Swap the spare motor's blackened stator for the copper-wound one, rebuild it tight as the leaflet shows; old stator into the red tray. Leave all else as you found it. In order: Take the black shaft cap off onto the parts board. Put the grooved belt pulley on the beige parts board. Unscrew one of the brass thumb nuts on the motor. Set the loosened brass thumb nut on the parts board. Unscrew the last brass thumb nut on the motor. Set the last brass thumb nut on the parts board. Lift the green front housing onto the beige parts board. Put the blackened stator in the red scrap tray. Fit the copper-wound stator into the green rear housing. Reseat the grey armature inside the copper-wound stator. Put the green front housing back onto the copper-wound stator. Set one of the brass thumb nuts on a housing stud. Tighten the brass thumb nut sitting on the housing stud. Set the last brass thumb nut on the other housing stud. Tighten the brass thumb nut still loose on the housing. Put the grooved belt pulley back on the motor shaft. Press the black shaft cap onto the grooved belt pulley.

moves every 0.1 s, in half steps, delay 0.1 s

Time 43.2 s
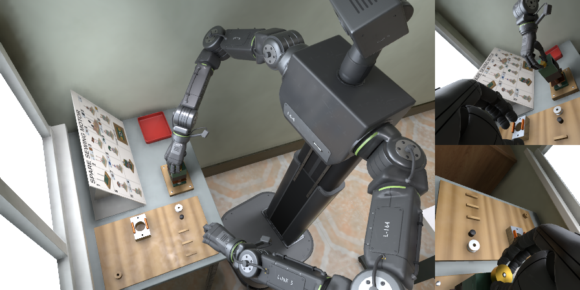C556 R486767400500600500468500405016t514525604i520554605m505554605r491535548l482535543e518695486 L517741327479596521569529434019t512476604i520445605m505445605r492466556l482467550e589658273

Rt500523490r500501499l500500499
Rt500512497i499495499m500494498
Rt500500501i500499500m500499500r500499500l500500501
Rt500499500i500501500m500501500r500499501l500500501
Rt500499500i500501500m500502500
Rt500499499i500502500m500502500
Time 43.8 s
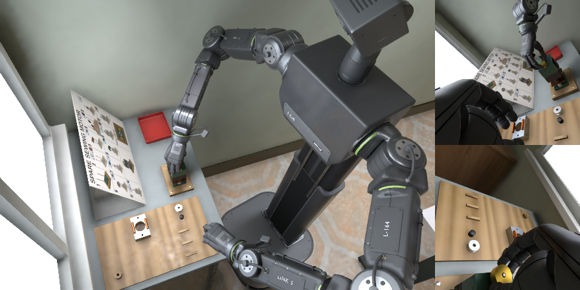C556 R486767400500600500468500405021t514523604i520556605m505557605r491534548l481535544e518695486 L517741327479596521569529434019t512476604i520445605m505445605r492466556l482467550e589658273

Rt500498500i500503500m500503500
Rt500493500i500507500m500505500r500500502l501499502
Rt499494500i500505500r500498503l500499502
Rr500499505l501498504
hold
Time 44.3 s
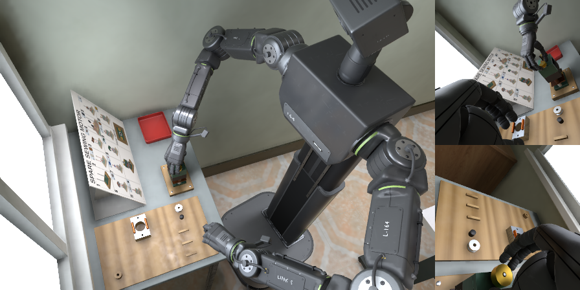C556 R486768400500600500468500405032t513517604i520562605m505561605r492533551l482534546e518695486 L517741328479596521569529434019t512476604i520445605m505445605r492466556l482467550e589658273

R494496497500502500500l500500502
R479496490500504500500r500500502l500500501
R469494478500508500500l500500501
R467496462500510500500l501499502
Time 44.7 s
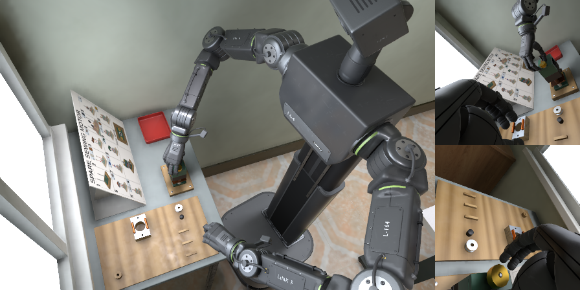C556 R483767398500600500466500406033t513517604i520562605m505562605r492533554l482533548e517696484 L517741328479596521569529434019t512476604i520445605m505445605r492466556l482467550e589658273

R481496453500510500500r500501501l500500501
R498496451499510501500l500500501
R518498462499510501500t502507500
R534498480499510501500t506508500
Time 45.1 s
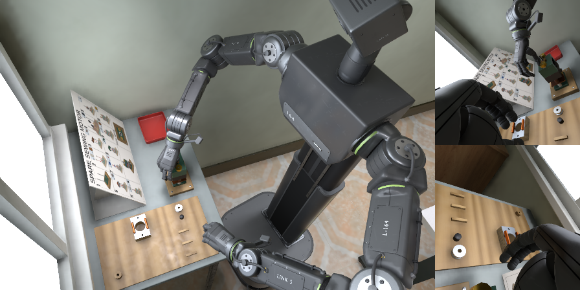C556 R480767392500600500461500408037t507512604i520562605m505562605r492534555l482533550e516700480 L517741328479596520569529434019t512476604i520445605m505445605r492466556l482467550e589658273

R544498504500510500500t508506501
R541498529500512500500t509501501
R529500545500512500500t508496501
R509502554500512500500t505492501
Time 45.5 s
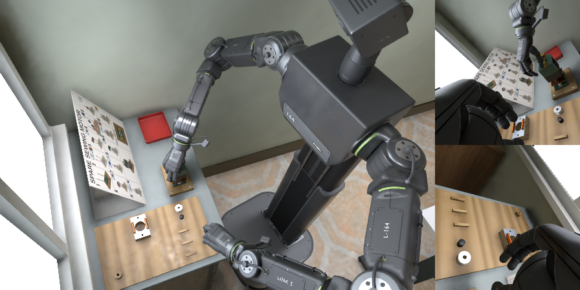C556 R486767393500600500455500411023t517526603i520562605m505562605r492534555l482533550e521702482 L517742327479596521569530434019t512476604i520445605m505445605r492466556l482467550e589658273

R488502544500510500500t500489502
R469500526500510500500t497491501
R462500499500510500500t496495500
R463498475500510500500t496499500
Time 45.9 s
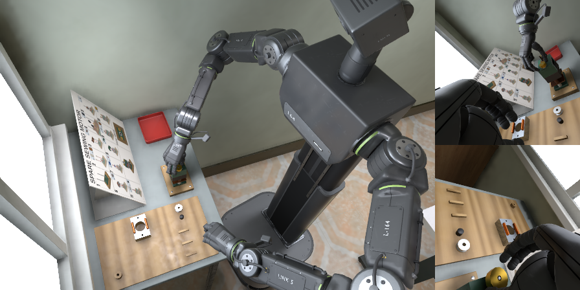C556 R483767399500600500451500413034t517515605i520562605m505562605r492534555l482533550e521699485 L517741328479596520569529434019t512476604i520445605m505445605r492466556l482467550e589658273

R476498459501510501500t496502500
R493496453501510501500
R511498460500510500500t501509499
R529498476500510500500t505509499
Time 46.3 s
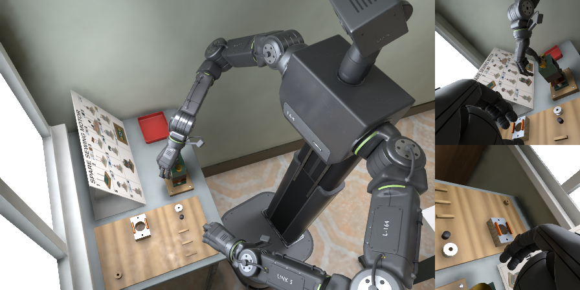C556 R479767393500600500446500416038t507511605i520562605m505562605r492534555l482533550e520703480 L517741328479596520569529434019t512476604i520445605m505445605r492466556l482467550e589658273

R542498497500512500500t508507499
R547498521500512500500t508502500
R537498539500512500500t507497501
R520500551500510500500t505493502
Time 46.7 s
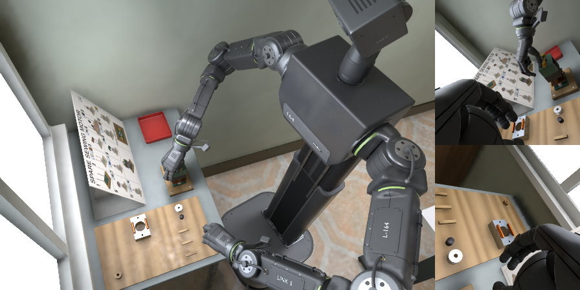C556 R485766393500600500440500420021t515528602i520562605m505562605r492534555l482533550e524706481 L517742327479596521569530434019t512476604i520445605m505445605r492466556l482467550e589658273

R496502547500510500500t501488503
R475502534500510500500t497488503
R460500509500510500500t495491501
R457500483500510500500t495495500
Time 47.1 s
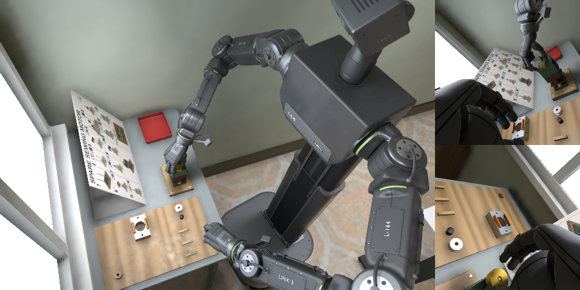C556 R482767399500600500436500423035t516515605i520562605m505562605r492534555l482533550e525703484 L517741328479596521569529434019t512476604i520445605m505445605r492466556l482467550e589658273

R467498465501510501500t496500500
R484498456501510501500t497504500
R505496460499510501500t500507500
R525496471499510501500t504509499
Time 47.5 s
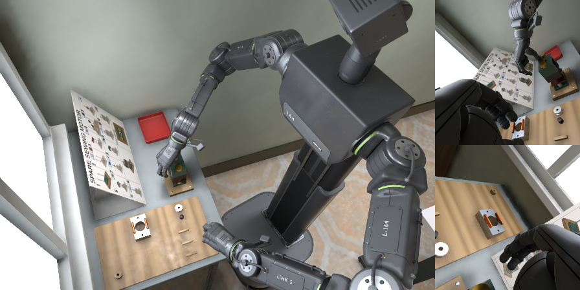C556 R478767395500600501432500427039t507510605i520562605m505562605r492534555l482533550e524707479 L517741328479596521569529434019t512476604i520445605m505445605r492466556l482467550e589658273

R542498491499512501500t508508500
R551498514500512500500t511504500
R546498534500512500500t510498501
R532500548500510500500t507491502
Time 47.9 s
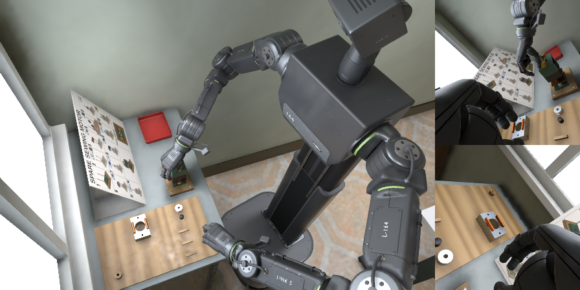C556 R483766393500600500428500431021t513528602i520562605m505562605r492534555l482533550e527710478 L517742327479596521569529434019t512476604i520445605m505445605r492466556l482467550e589658273

R516500547500508500500t502487502
R506502534t498487502
Rt496491501
Rt495498500
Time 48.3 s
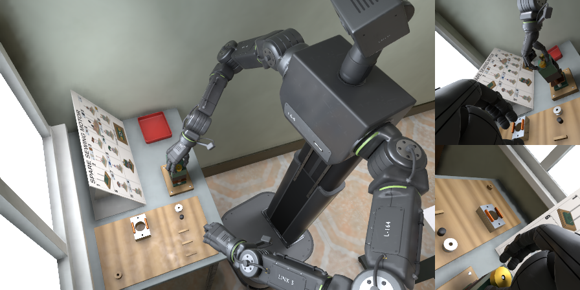C556 R486767399500600500425500434033t517516604i520562605m505562605r492534555l482533550e531708483 L517741328479596521569529434019t512476604i520445605m505445605r492466556l482467550e589658273

Rt496501500
Rt497503500
R504498501t499502500
hold
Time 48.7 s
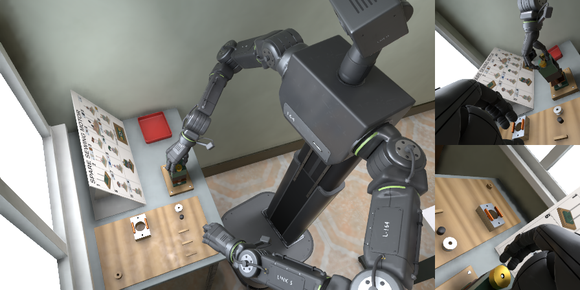C556 R485767399500600500425500434033t513516605i520562605m505562605r492534555l482533550e531708484 L517742327479596521569529434019t512476604i520445605m505445605r492466556l482467550e589658273

R503498503
R503498503
hold
hold
R486500503500502500500
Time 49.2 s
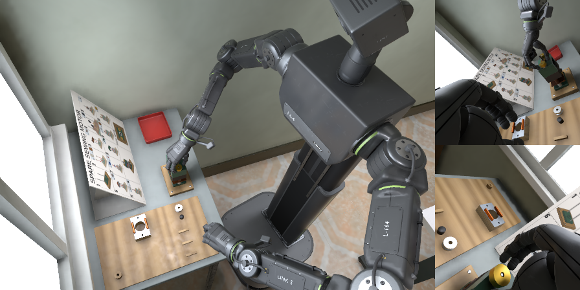C556 R486767400500600500425500434033t513516605i520562605m505562605r492534555l482533550e531707484 L517741327479596521569529434019t512476604i520445605m505445605r492466556l482467550e589658273

R470500502500504500500e479496490
R456498490e472504478
R455498475500504500500e471512466
R467498462500504500500
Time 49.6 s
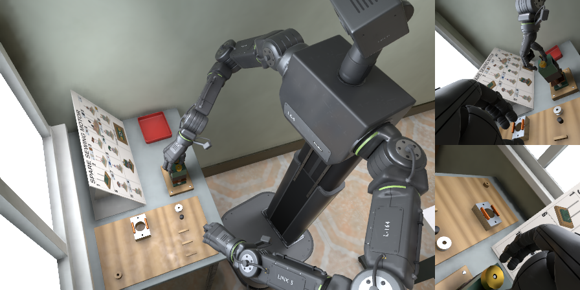C556 R482767400500600500424500435034t513516605i520562605m505562605r492534555l482533550e529707483 L517741328479596521569529434019t512476604i520445605m505445605r492466556l482467550e589658273

R485496458
R511496463501504501500t504506500
R532496476500504500500t506506500
R548498497500506500500t509503500
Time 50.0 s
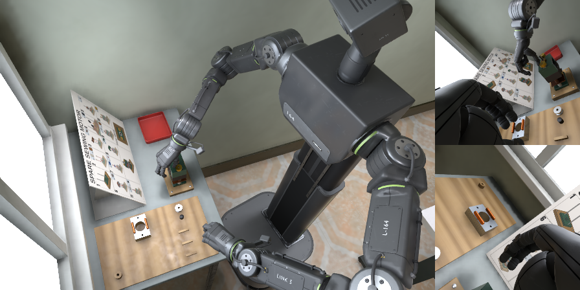C556 R477767394500600500423500436033t507516604i520562605m505562605r492534555l482533550e526710477 L517742328479596520569529434019t512476604i520445605m505445605r492466556l482467550e589658273

R554498519t509498501
R541500538500506500500t507493501
R523502548t503488502
R495502542500504500500t498488502
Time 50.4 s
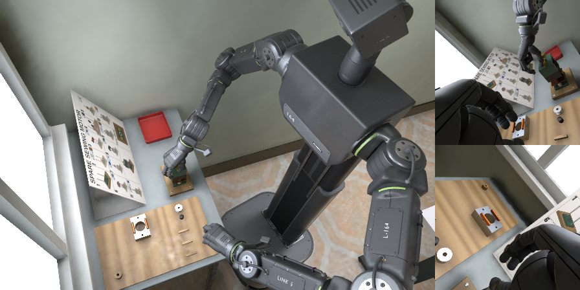C556 R484766395500600500421500438023t519526603i520562605m505562605r492534555l482533550e530711479 L517742327479596521569530434019t512476604i520445605m505445605r492466556l482467550e589658273

R472500529500504500500t496492501
R459500502500504500500t495498500
R456498482500504500500t496501500
R467498465501504501500
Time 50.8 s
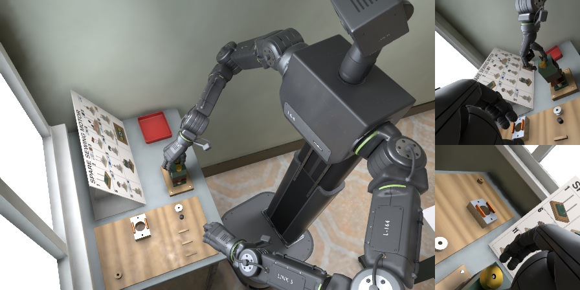C556 R482767400500600500420500440035t515514605i520562605m505562605r492534555l482533550e530708482 L517741328479596520569529434019t512476604i520445605m505445605r492466556l482467550e589658273

R485496458501504501500t500506500
R510498462499504501500t503508499
R531498474499506501500t506508500
R548498494t509504500
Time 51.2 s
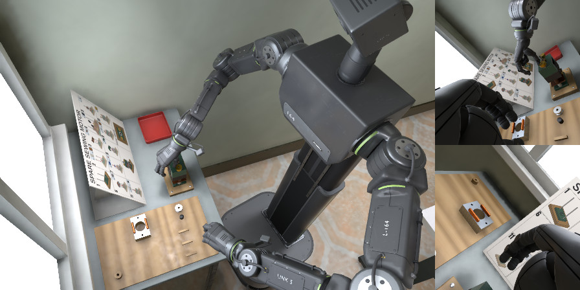C556 R477766394500600500418500442031t506518604i520562605m505562605r492534555l482533550e529713476 L517741328479596520569529434019t512476604i520445605m505445605r492466556l482467550e589658273

R555498515500504500500t509499501
R546500534500504500500t507493501
R526500545500504500500t503487502
R499500544500506500500t498485502
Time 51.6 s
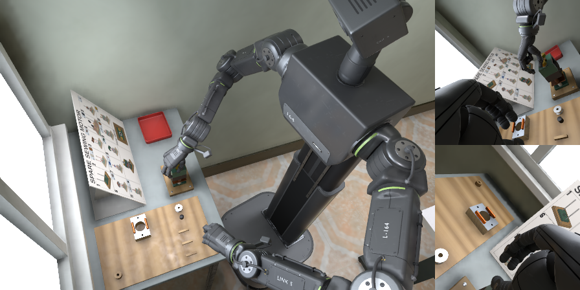C556 R484766395500600500417500444021t518528602i520562605m505562605r492534555l482533550e532713478 L517742327479596521569530434019t512476604i520445605m505445605r492466556l482467550e589658273

R475502531t495488502
R458500506500504500500t495496501
R455500483500504500500t496501500
R466498466500504500500t498503500
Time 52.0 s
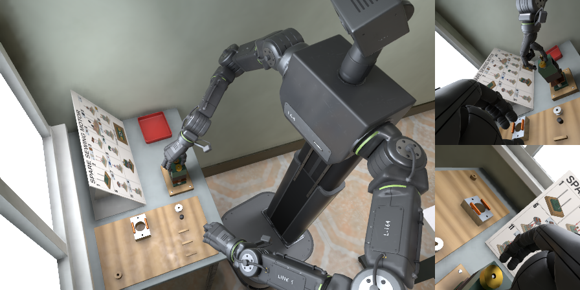C556 R482766400500600500416500446036t515513605i520562605m505562605r492534555l482533550e532710481 L517741328479596520569529434019t512476604i520445605m505445605r492466556l482467550e589658273

R484498459500504500500t500505499
R508496463500504500500t503507500
R529498473500504500500t506507500
R547498493500506500500t509503500
